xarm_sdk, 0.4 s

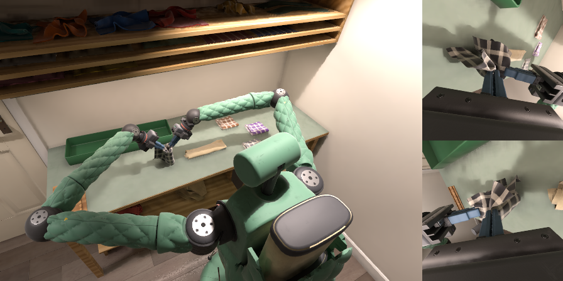R 664 159 137, 1 67 -75, -1 -75 -67, 2. L 666 218 138, -1 -67 -74, 0 -74 67, 2. Base. Camera -263 420 1045, 64 -36 -68, -45 -89 4
right.set_servo_cartesian([664.4, 158.9, 136.9, -138.2, -0.2, -1.0])
right.set_gripper_position(15)
left.set_servo_cartesian([665.8, 218.2, 137.7, 137.9, 0.1, -0.3])
left.set_gripper_position(16)
base.move(0.0, 0.0, 0.0)

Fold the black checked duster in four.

right.set_servo_cartesian([650.9, 161.5, 124.6, -138.3, -0.2, -0.5])
right.set_gripper_position(6)
left.set_servo_cartesian([652.4, 220.0, 125.6, 137.8, 0.1, -0.4])
left.set_gripper_position(0)
